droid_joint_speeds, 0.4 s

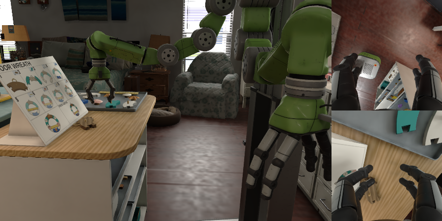R joints 1 24 31 52 51 -135 -142, 610 -204 78, 0 0 -100, -98 -20 0, 60, tips 18 -38 147, 18 38 147, -18 38 146, -18 -38 146. L joints 78 -11 72 51 120 148 -119, 171 619 120, 0 0 -100, 95 33 0, 126, tips 18 74 147, 18 -74 147, -18 -74 147, -18 74 147. Torso joints 775. Base. Camera 437 1027 359, -10 -96 -26, -100 10 1

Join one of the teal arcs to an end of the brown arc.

[0.49, -0.06, 0.06, 0.05, 0.07, -0.09, 0.14, 0.52, 0.000, 0.000, 0.000, 0.000, 0.000, 0.000, 0.000, 0.000, 0.000, 0.000, 0.000, 0.000, 0.00, -0.02, 0.08, -0.07, 0.00, 0.00, 0.01, 0.00, 0.000, 0.000, 0.000, 0.000, 0.000, 0.000, 0.000, 0.000, 0.000, 0.000, 0.000, 0.000, -0.011, 0.000, 0.000, 0.000]
